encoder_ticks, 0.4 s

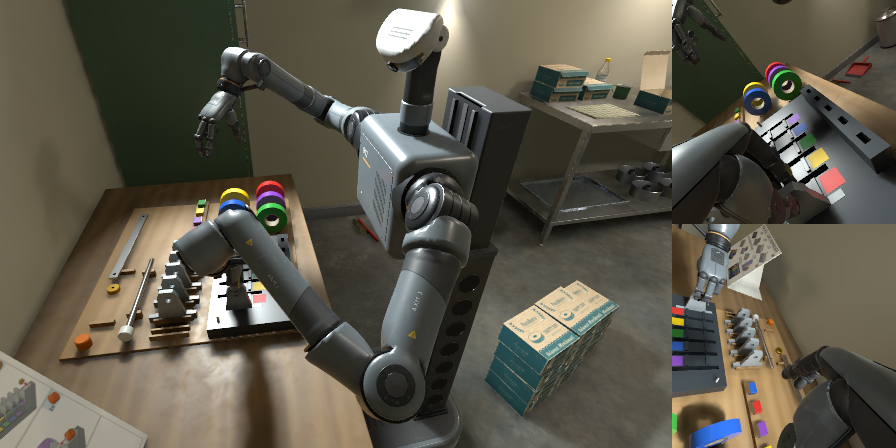R joints 10 79 23 127 101 -85 0, 463 -303 262, 0 0 -100, 75 66 0, 96, tips 17 -13 122, 29 106 123, 6 107 125, -13 41 67. L joints 33 52 -24 124 94 -83 -30, 454 91 103, -4 -4 -100, 4 100 -4, 6, tips 17 -34 124, 24 -56 125, 6 -57 124, -13 -42 56. Torso joints 617. Base. Camera 394 718 673, -20 -80 -56, -97 23 2
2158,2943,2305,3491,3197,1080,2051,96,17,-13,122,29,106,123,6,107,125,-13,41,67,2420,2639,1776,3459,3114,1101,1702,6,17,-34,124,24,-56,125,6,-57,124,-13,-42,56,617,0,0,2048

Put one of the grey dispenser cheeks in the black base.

2158,2943,2304,3490,3197,1080,2050,96,17,-13,122,29,106,124,6,107,125,-13,40,67,2446,2637,1784,3447,3131,1086,1712,12,17,-31,124,24,-59,125,6,-60,125,-13,-41,57,617,0,0,2048
